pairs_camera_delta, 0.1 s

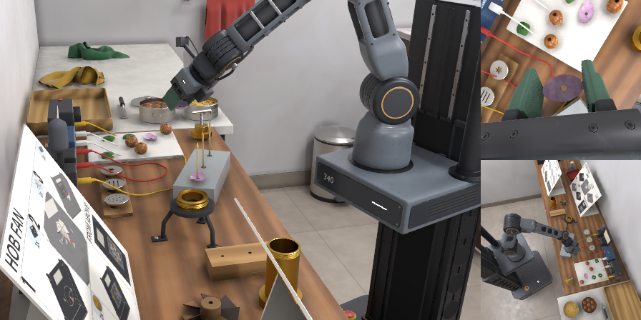R -150 -147 1403, -59 50 64, 59 -27 76, 47. Base. Camera 576, 3 -92 -38

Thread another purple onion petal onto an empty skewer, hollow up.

position x=+33 y=+10 z=-44 rotation rx=+0.1 ry=-7.6 rz=-3.9 grip=-3 | base forward=+0 left=+0 turn_left=+0.0
